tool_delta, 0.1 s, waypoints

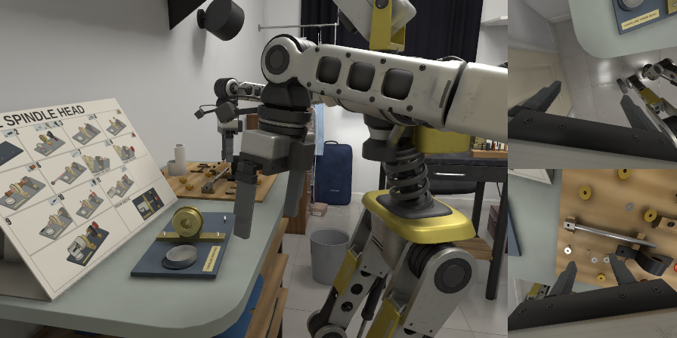R -88 261 1122, -2 100 -7, -23 6 97, 60. L 17 199 479, -15 99 -2, 58 10 81, 110. Base. Camera 1229, -1 26 97, 100 2 0

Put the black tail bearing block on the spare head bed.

R476558492496499525500 L500500500500500501500 B500500500
